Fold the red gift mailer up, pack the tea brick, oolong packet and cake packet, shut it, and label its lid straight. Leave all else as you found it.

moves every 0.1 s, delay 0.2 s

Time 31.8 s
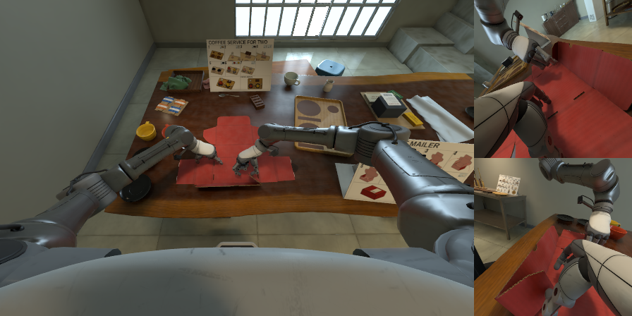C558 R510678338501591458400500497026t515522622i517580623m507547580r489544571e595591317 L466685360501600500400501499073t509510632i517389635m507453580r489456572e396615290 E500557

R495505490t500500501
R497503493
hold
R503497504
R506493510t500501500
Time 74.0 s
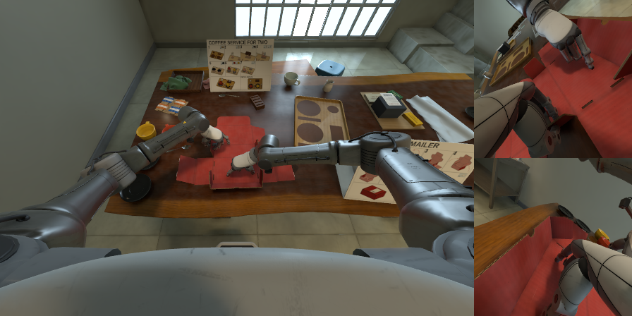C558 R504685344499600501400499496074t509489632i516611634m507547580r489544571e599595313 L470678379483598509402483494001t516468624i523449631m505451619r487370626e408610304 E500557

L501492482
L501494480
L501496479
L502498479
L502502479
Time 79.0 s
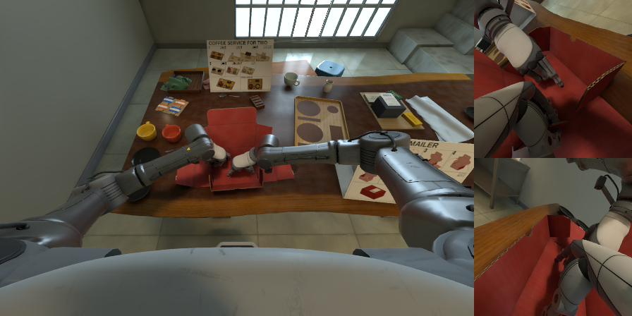C557 R504685344499600501400499496072t509490632i517609635m507547580r489544571e599595315 L472682357468594510405469493000t516471626i522457626m505459609r481372627e403618293 E500557

R508464504t502510501i500495499
R508459504499499501500t502511500i500497498
R509458504499501502500t501509499i500495497e516471505
R512460506499502503500t502508496i500492495
R521471508499504503500t502509493i500491492
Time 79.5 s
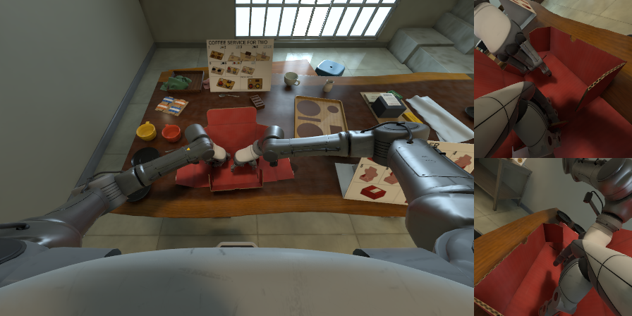C558 R507675345499600501400500493056t510501634i516598636m507547580r489544571e605586315 L472682356468594510405469493000t516471626i522457626m505459609r481373627e402618292 E500557

R531483510498507503500t502510490i500490490
R539492511498508503500t502510491i500494494
R544497511498508504500t501503496i500496496
R546500511498507503500t500501498i500497499
R545502510498507502500
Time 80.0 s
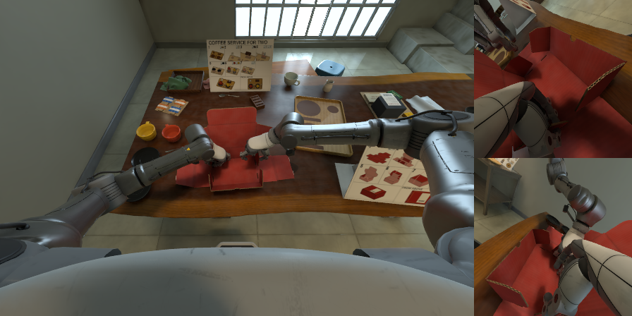C558 R521659350493600499400494502031t514518624i516583625m507547580r489544571e618575311 L472682356468594510405469493000t516471626i522457626m505459609r481373627e402618292 E500557

R544505509499507502500t500501499
R542509508499506502500t500502500e516499483
R540515506499505501500t500504501i501495499e512503485
R537520506499505501500t500511499i502488496m500500497r500500497e508510486
R534525506500505501500t500501500i500501500m500500501r500499500
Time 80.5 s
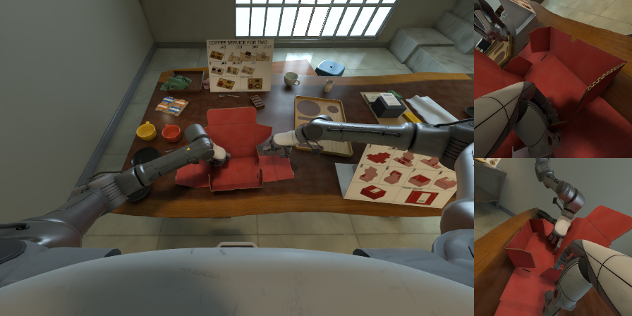C558 R544661355488599498402488515028t515519622i517580624m507547580r489544571e630572301 L472682356468594510405469493000t516471626i522457626m505459609r481373627e402618292 E500557

R530527505500505501500m500500501
R526529504500505501500r500500502
R520529503500504500500
R513527502
R507523501500501500500
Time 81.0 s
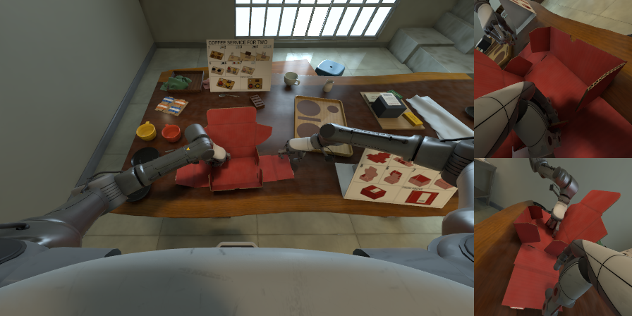C558 R562674358485599499404485524025t515522622i517580624m507547580r489543571e632580293 L472681356468594510405469493000t516471626i522457626m505459609r481373627e402618292 E500557

R503513500
hold
hold
hold
R499505500e496502504
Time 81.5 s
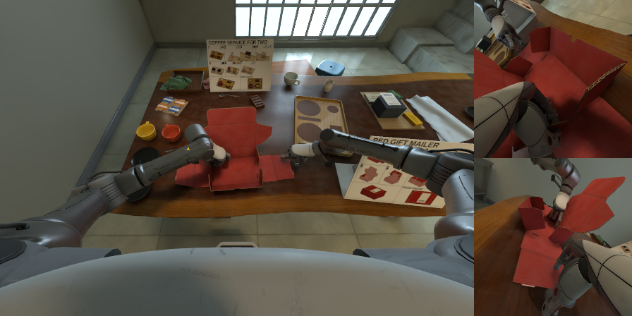C558 R566684358484599499405485527026t515521622i517580624m507547580r489544571e630587292 L472681356468594510405469493000t516471626i522457626m505459609r481373627e402618292 E500557

R499511501
R498511501
R497507500500499499500
R493503500
R489502499500500500500
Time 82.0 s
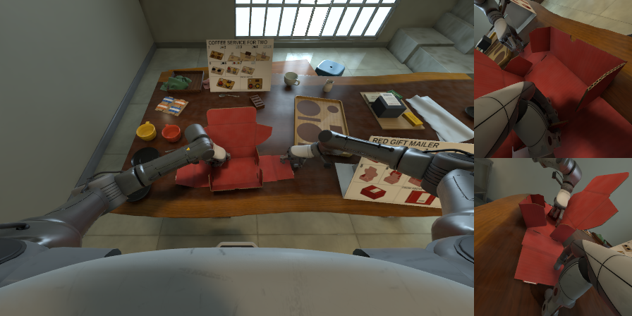C558 R566687359484599499405485527026t515521622i517580624m507547580r489544571e628589292 L472682356468594510405469493000t516471626i522457626m505459609r481373627e402618292 E500557

R486501498
R486501498
R489500498
R493500498
R495496498t501507500
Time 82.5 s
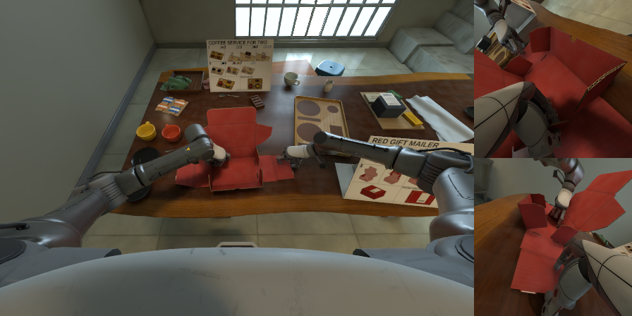C558 R561687359485599499404486526030t514517622i517580624m507547580r489544571e627589294 L472682356468594510405469493000t516471626i522457626m505459609r481373627e402618292 E500557

R495491498t501509500
R495483499500500500500t502510499
R493477499499500498500t502512499e505480507
R489478499498500492500t502512499e500470519
R486483499496499486500t502513498
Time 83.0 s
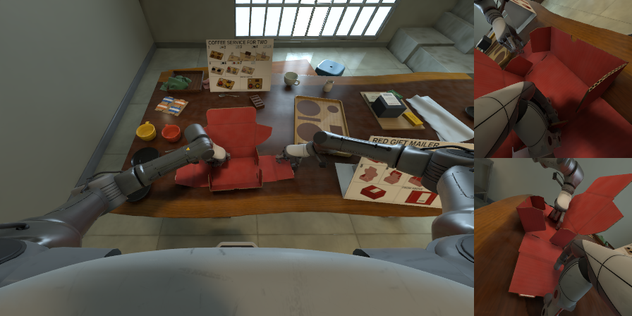C558 R560683358486599499404487526032t514515623i517580624m507547580r489544571e628586294 L472681356468594510405469493000t516471626i522457626m505459609r482374627e402618292 E500557

R484487499495499483500t502512498
R484490499495499482500t502512498
R484493499495499482500t502512498
R484495499495499482500
R484496498496499481500t502511498
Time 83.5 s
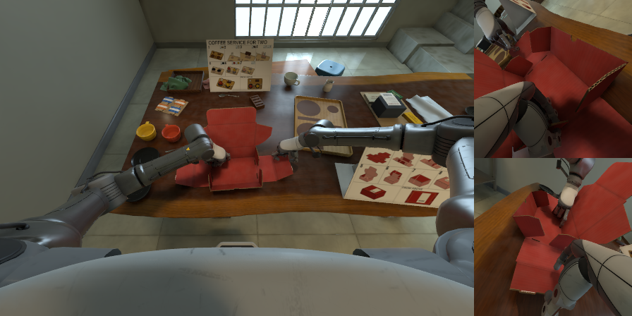C558 R556675358510599492404512525028t515519623i517580624m507547580r489544571e625572306 L472682356468594510405469493000t516471626i522457626m505459609r482373627e402618292 E500557

R484497498496499481500t502511498
R484498498495499481500
R484499498495499481500
R485500498495499482500
R485500497495499483500t501508499
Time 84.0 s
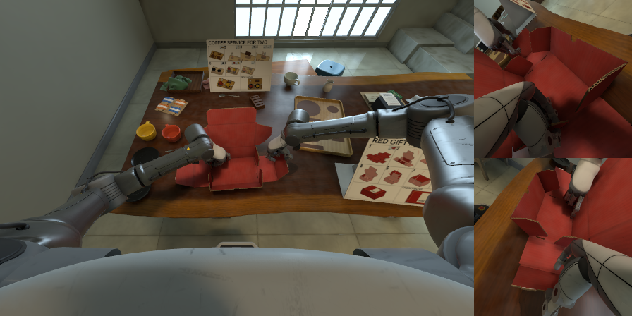C558 R551673357543589484413545520025t515523621i517580624m507547580r489544571e611569318 L472682356468594510405469493000t516471626i522457627m505459609r482373627e402618292 E500557

R490501498497499489500t501506500
Re486500507
R500501499500500499500t501504500
Rt501503500
R500500499501500501500
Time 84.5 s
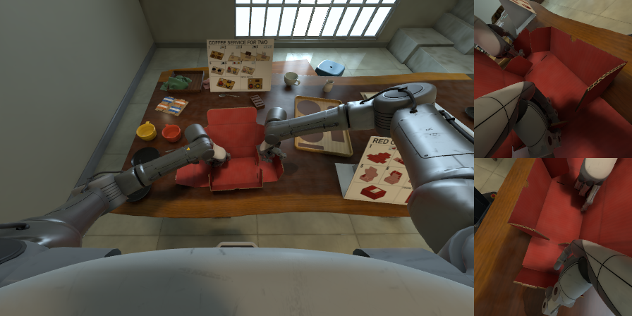C558 R548672356562576480426565516023t515525621i517580624m507547580r489544571e598569326 L472682356468594510405469493000t516471626i522457626m505459609r481373627e403618292 E500557

R505498499502500507500t500498502i500504501
R512495498503500514500t498493506i499507505
R516493497504500518500t497485509i500509507
R516492497504500518500i500507506
R514492498504500517500t498493503
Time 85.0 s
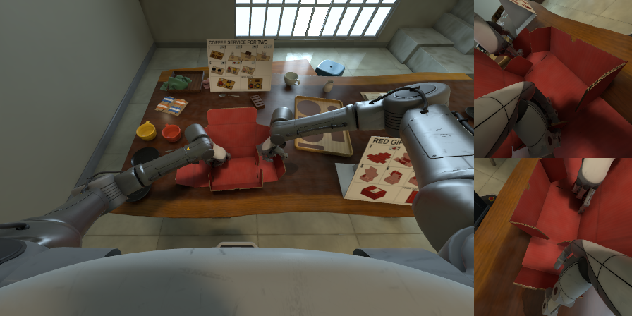C558 R550671355555582482420557517027t515522624i516584625m507547580r489544571e605567323 L472681356469594510405469493000t516471626i522457626m505459609r481373627e403618292 E500557

R512493498504500518500t499496500
R511493497505500518500
R511493497506499517500t500500499
R510495495507498516500
R508498494509497515500e521500477
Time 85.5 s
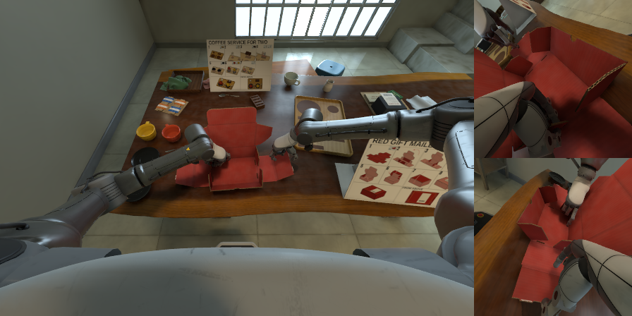C558 R555668355525596490406527520044t512509631i516591631m507547580r489544571e623566310 L472681356468594510405469493000t516471626i522457626m505459609r481373627e402618292 E500557

R507500493510497514500e518500479
R507503492510497514500
R507505490510497514500
R507507489511496513500
R507512487512494509500
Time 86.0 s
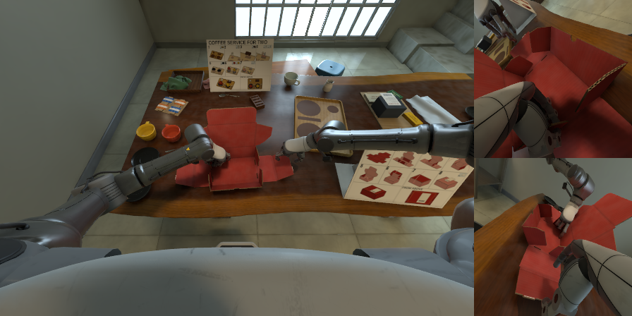C558 R558667352498600506401497517043t512510630i516591631m507547580r489544571e634566297 L472681356468594510405469493000t516471626i522457626m505459609r481373627e402618292 E500557

R507519483512492505500
R506527480512490502500
R505530479511491501500
R502520486507494500500
R500507494
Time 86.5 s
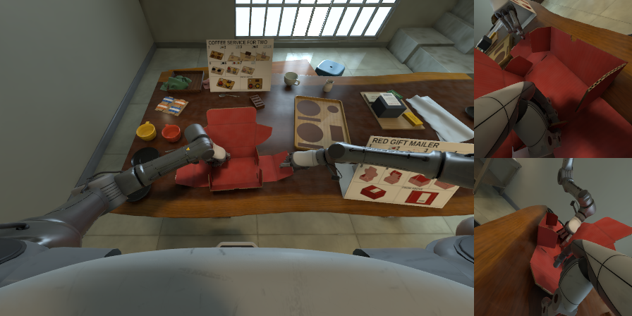C558 R562675345481595526402480502043t512510630i516591631m507547580r489544571e640578282 L472681356468594510405469493000t516471626i522457626m505459609r481373627e402618292 E500557

hold
hold
hold
hold
R493503495506495498500e499501502
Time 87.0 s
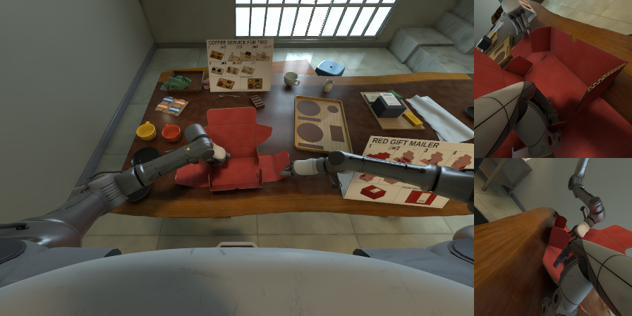C558 R563680342480593531402480495043t512510630i516591631m507547580r489544571e640583278 L472681356468594510405469493000t516471626i522457626m505459609r481373627e402618292 E500557

R486506490511490497500e498503502
R482506488514489497500
R482504489514489498500
R481502489514489500500
R480502490515489502500
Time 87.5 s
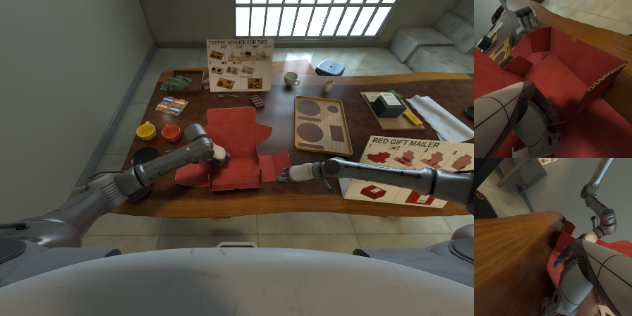C558 R557682339478588542403486480043t512510630i516591631m507547580r489544571e640584278 L472681356468594510405469493000t516471626i522457627m505459609r481373627e402618292 E500557

R480502491514490502500
R480502493513489502500
R479501494510486499500
R480501495507485496500t500501501
R481500496506485493500e491496522
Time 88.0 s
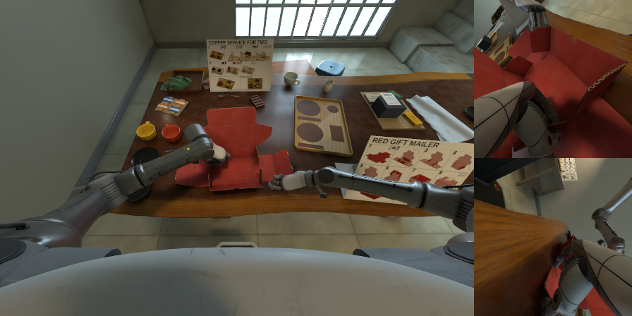C558 R547683335466575557410491457043t512510630i516591631m507547580r489544571e638593273 L472681357468594510405469493000t516471626i522457627m505459609r481373627e402618292 E500557

R483500495505487491500e492493523
R484494496505491488500e494497515
R484489496505494486500
R482484497505500488500
R480483499505506493500t501502499
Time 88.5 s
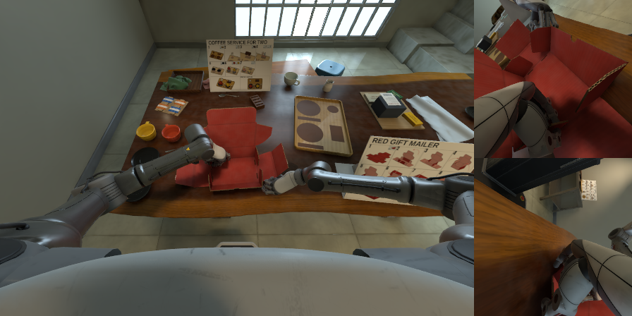C558 R538682332465574557422511438043t512510631i516591631m507547580r489544571e634592280 L472681356469594510405469493000t516472626i522457626m505459609r481374627e402618292 E500557

R476483500505510497500
R472484501506513500500 L498508499
R468486503507515500500
R470491502507515498500t500499500m500502501
R480491501507512494500
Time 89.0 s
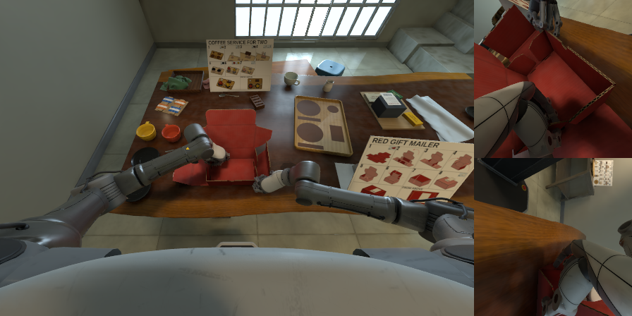C558 R527674333480572567416523450041t513512630i517591631m507546580r489544571e629607270 L472681357469595511405470493000t516472627i522457627m505460608r483377629e402618292 E500557

R491489501508507489500m500501500
R498490502506504491500i499500501m500499500
Ri499499501
hold
Ri499498500
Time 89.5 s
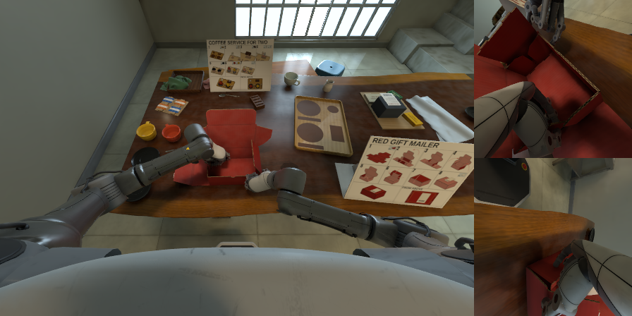C558 R522670334498565576414537465043t512511630i517592632m507547580r489544571e616623262 L472681357469595511405470493000t516472627i522457627m505460608r482376628e402618292 E500557

hold
R495496499500502499500
R490492497501503499500
R488492497501503499500i499498499
R488496497500503498500
R490499498500502499500
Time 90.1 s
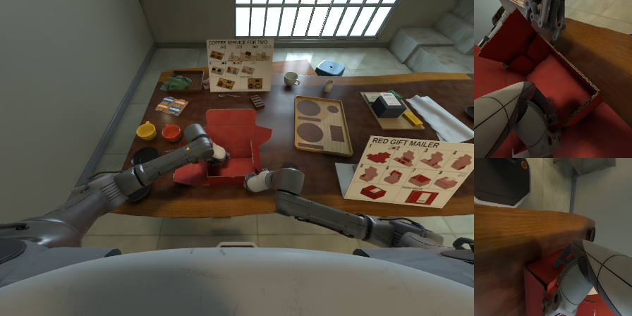C558 R520668333500564576414539467043t512510630i516591632m507547580r489544571e614625262 L472681357469595511405470493000t516472627i522457627m505460608r482377628e402618292 E500557

R492502499
R495505499500500502500t500501500i500501500
R497508500499500503500i500501501
R499511500498501504500i500502501
R500514500497501505500
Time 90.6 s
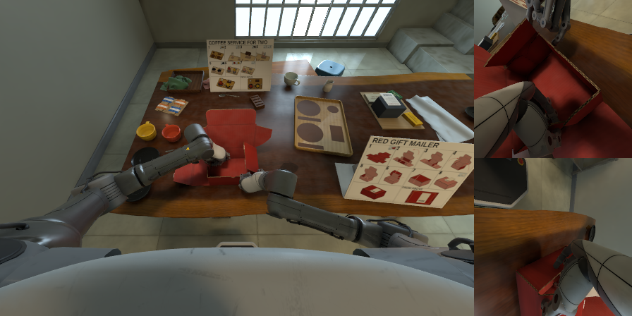C558 R515668333502564577413539470043t512509630i516589631m507547580r489544571e609628262 L472681357469594511405470493000t516472627i522457627m505460608r482377628e402618292 E500557

R500514500497501505500t501504500i500501500
R500515501497500504500t501506500
R500515501497500504500t501508499
R500515502496500505500t502510499
Rt502511498
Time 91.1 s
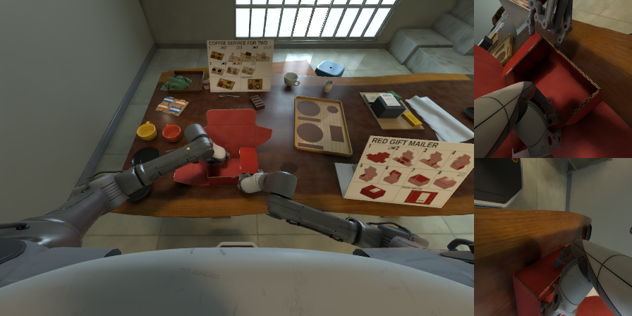C557 R514669333500564577411535470048t511505631i516591632m507547580r489544571e609629261 L472682358469594511405470493000t516472627i522457627m505460608r482376628e403618294 E500557

R502514502t502513498i500501500
R503513502t502513497
R503511502t502513497
R503511501t502513496
Rt502513496
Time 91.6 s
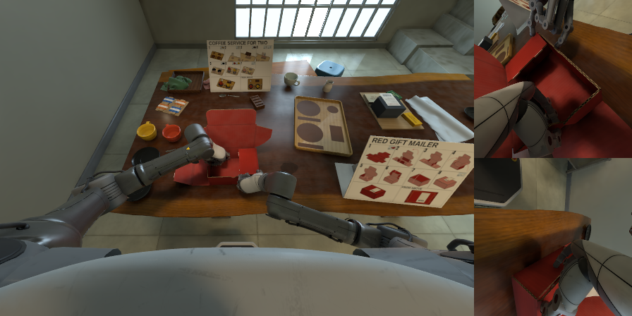C557 R514669333499564577411534471047t512507632i516591632m507547580r489544571e609629260 L472682358469594511405470493000t516472627i522457627m505460608r482376628e403618293 E500557

Rt503513496
Rt503513496i500497500
hold
Rt503514496i500496500
R500514500
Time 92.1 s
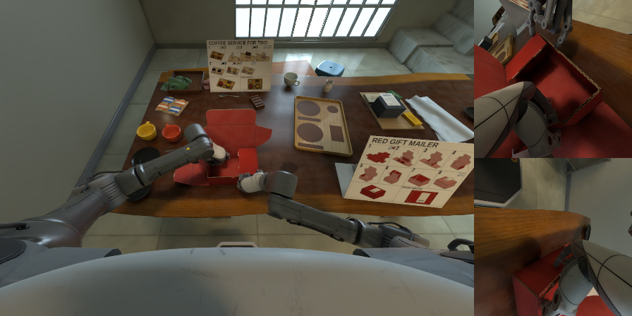C557 R514669333499564577411534470046t512509631i516594632m507547580r489544571e609629261 L472682358469594511405470493000t516472627i522457627m505460608r482376628e402618293 E500557

R500515500i500495500
R500517500
R500517500t503515495i499496500
hold
R501515500i499497500
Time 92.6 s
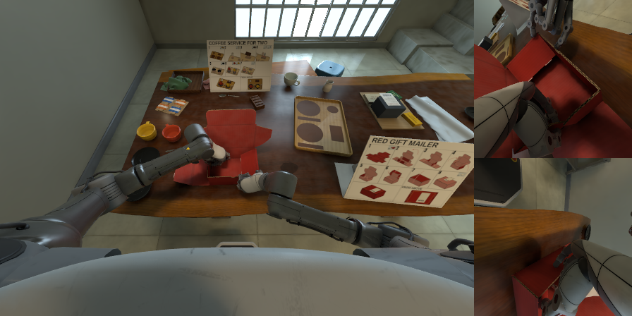C557 R514669334498564577411534470044t512509631i517591632m507547580r489544571e609629261 L472682358469594511405470493000t516472627i522457627m505460608r482376628e402618293 E500557

R501513500
R502511500
R502510500
Rt503515495i500496500
hold
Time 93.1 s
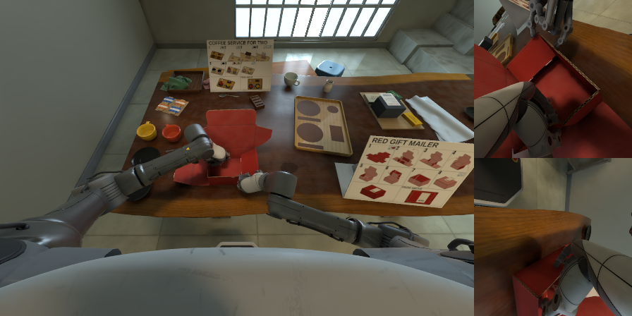C557 R514669334499564577411534470043t512510631i516592632m507547580r489544571e609629261 L472682358469595511405470493000t516472627i522457627m505460608r482376628e402618293 E500557

Ri500495500
R500512499
R500513499t503513496
R500515499
R500516499i499495500
R500517500
R500518500t503513496
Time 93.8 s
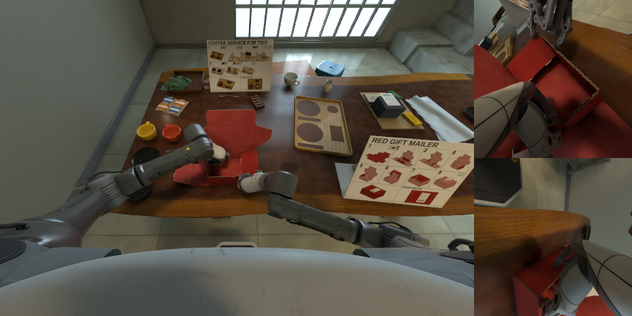C557 R514669334498564577411534470043t512511631i516592632m507547580r489544571e609629261 L472682358469595511405470493000t516472627i522457627m505460608r482376628e402618293 E500557

R500519500i500496500
hold
hold
R502516501
R502513501i501498500
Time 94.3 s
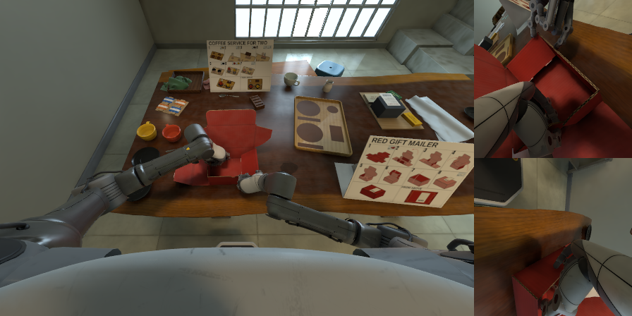C557 R513670334499563578411535470043t512509631i516589632m507547580r489544571e608629260 L472682358469594511405470493000t516472627i522457627m505460608r481376628e403618293 E500557

R502512501
R502510500i500499500
hold
R501511500t502512496
hold
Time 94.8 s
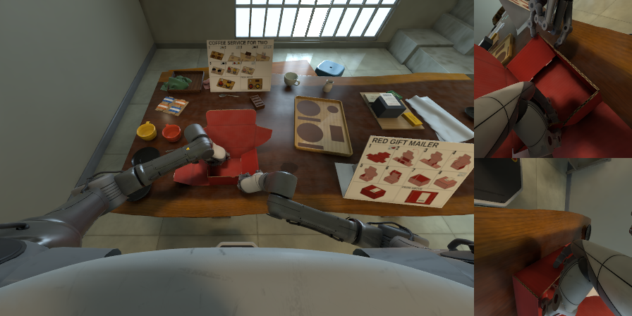C557 R514669333499564577411534470042t512511631i517590632m507547580r489544571e609629260 L472682357469595511405470493000t516472627i522457627m505460608r482376628e402618293 E500557

Rt502511496i499499500
Rt502510497 Li499505497r505494497
Lt500499500i501493504m500499502
Ri499499500 Lt497513507i504468512m500486514r505498499
Rt502509497 Lt495527508i505447511m500456526r505505502
Ri499500500 Lt494531506i502445504m501437524r503509503
Lt496525500i500466499m501446512r503509503
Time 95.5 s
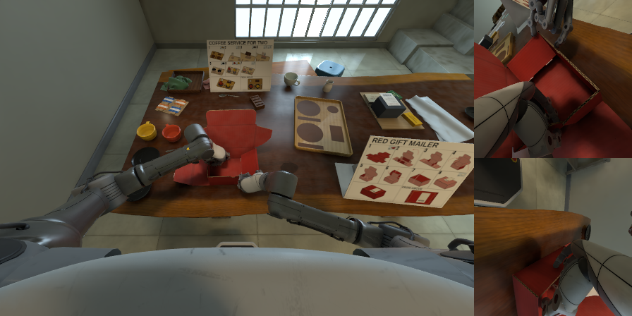C557 R514669334499564577411534470042t512511631i517590632m507547580r489544571e609628261 L472682358468594510405469492006t515474628i523447632m505457612r483375627e403618293 E500557

Rt502509498 Lt498514498i501466498m501470502r504510503
Li500460495m501479500r504507503
Ri499501500 Li500457492m501480499
Li500452488m501477498r501502501
L502505498499501498500t501495501i501480495m500504500r500504500
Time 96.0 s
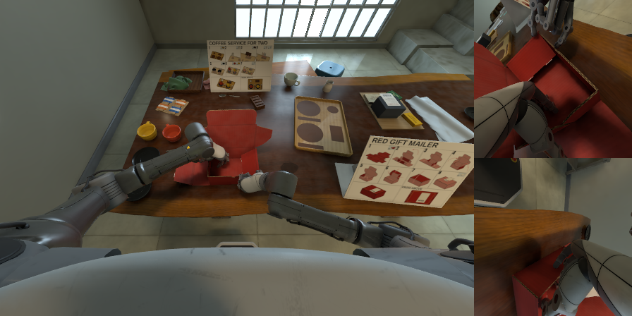C557 R514669334498564577411534470043t512510631i516590632m507547580r489544571e610628261 L471681358467594509406467492081t509509633i524421640m506403635r487384630e403617294 E500557

Rt502509497i500501500 L501493496499501491500t501491501i502488496m500512500r500507500
L499478494500501487500t502489500i502505498m500512500r500510500
L498463491501501486500t502490500i501509500m500506500r500511500
L501458486501501487500t502490500i500509500m500505500r500511500
L506456482500501489500t502490500i500510500m500509500r500511500
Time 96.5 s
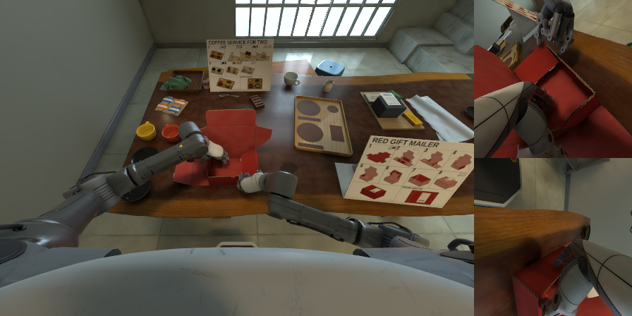C558 R514669333498564576411533470043t512511631i516592632m507547580r489544571e609629260 L472676355479597509402480494083t510501634i524399635m507404635r489394632e397616290 E500557

Rt502508498 L518464484499501491500t502489500i500511500m500511500r500510500
L535477490499501493500t502490500i500505500m500505500r500511500
L548487496499501494500t501496500i500505500m500505500r500505500
L553492498499500495500t500497500m500502500r500505500
Rt501508498 L551496498499500497500i500502500m500501500
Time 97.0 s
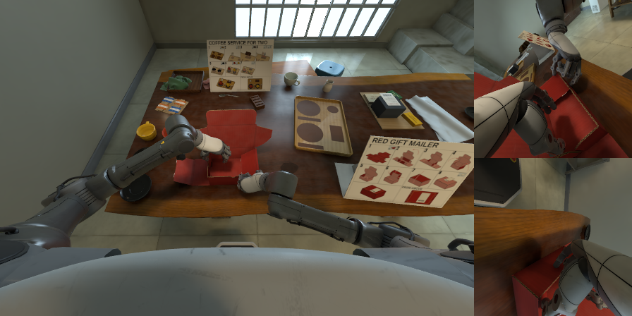C557 R514669333498564576411533470043t512510631i516591632m507547580r489544571e610628260 L480657348498599510400498496056t513486634i525414635m506414635r489411632e392615287 E500557

L548499499499500499500t500491499i500505499m500503499
L545500500500500501500t500498500i500501500m500501500
L542501501500500504500t500496500i500503500m500502500
L537504501500500505500t499503501i500498501m500499501
L533508502500499506500t500502500m500499500
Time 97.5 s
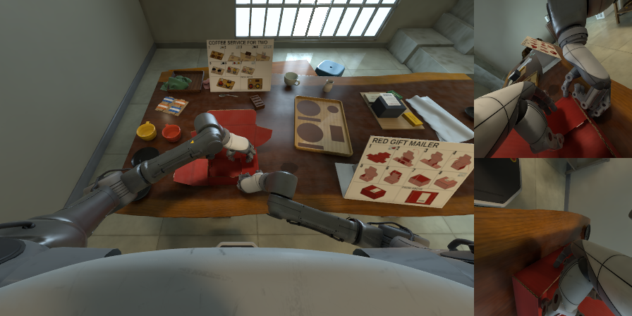C557 R514669333498564576411533470043t512510631i516591632m507547580r489544571e609629260 L506655347502600508400502496045t514479634i525419635m506418635r489416632e411619296 E500557

L524515501500499505500i500498500
L513524500
L504527500501500499500
Rt501507498i500499500 L499524500501500497500
Rt501507499 L498520500501500497500
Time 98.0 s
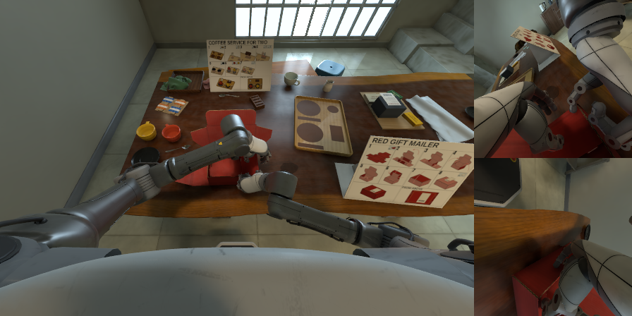C557 R513669333498564577411533470043t512510631i516591632m507547580r489544571e609629260 L521661348492599507400493495049t513482634i525417635m506417635r489416632e426620301 E500557

L498519500501501497500
L499515500500501497500
L500507499500500498500
hold
Rt501507498 L500500500
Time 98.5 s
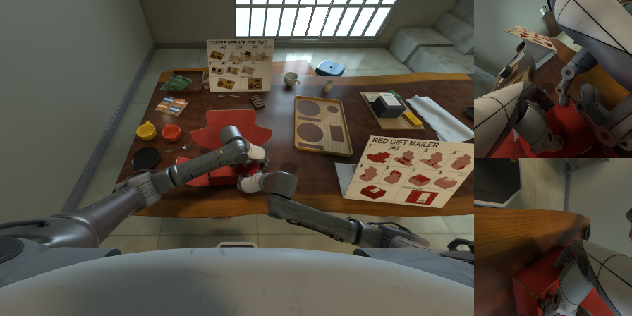C557 R514669333498564577411533470043t512510631i516591632m507547580r489544571e609629260 L521672348497600508400498496049t513482634i525417635m506417635r489416632e426623297 E500557

Rt501506498
hold
Rt501506499
Ri501500501 L499501500t500500501
hold
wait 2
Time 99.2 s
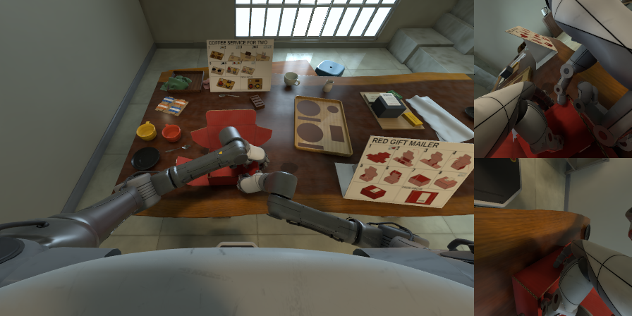C557 R514669333498564577411533470044t512509631i517591632m507547580r489544571e609629260 L521673348498600508400498495049t513482634i525417635m506417635r489416632e425624296 E500557

Ri500500499 L499505501500500498500i500503500m500503500r500504500
Ri499500499 L499511501500500496500t500499499i500505500m500505500r500505500
Rt501505499 L498513500500500495500r500506500
L499513499500501495500i500505500m500505500r500506500
L499513500501501496500i500505500m500505500r500506500
L500511500i500505500m500505500r500506500
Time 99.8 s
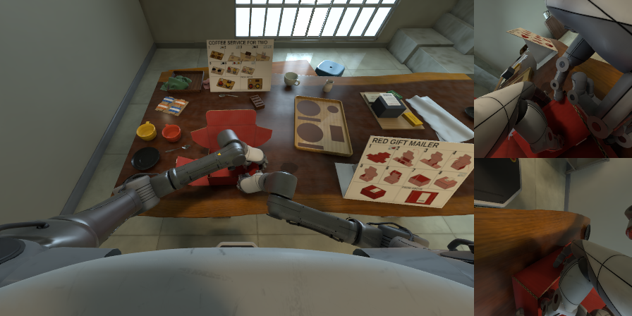C557 R514669333499564577411533470044t512509632i517591632m507547580r489544571e609629260 L521676348502600508400503495045t513482634i525421635m506421635r489421632e425625294 E500557

Rt501505499 L501507500i500505500m500505500r500501499
L502504500499500501500t500493499i500503499m500501499r500502499
L503501500499499503500t502478496i499509497m500504498r500504499e508501500
R502510500t501504499 L503499500500499504500t503466491i499516495m500507497r500504499
R501505500 L504497500500500503500t502468490i498517494m500508497r500505499
